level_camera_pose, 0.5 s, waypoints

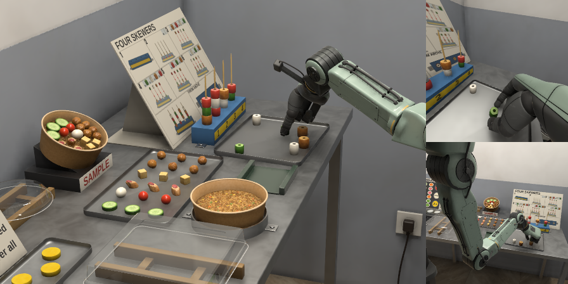R 174 644 1678, -40 91 14, 34 1 94, 14, tips 19 33 149, 21 80 150, 8 52 89, -13 48 80. Base. Camera 672, -1 38 93, 100 2 0
R544661670460591514534501594014t500500500i500500500m500500500r500500500 B500500500

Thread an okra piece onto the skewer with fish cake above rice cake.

R543661670460591514534501594006t500505500i500494500
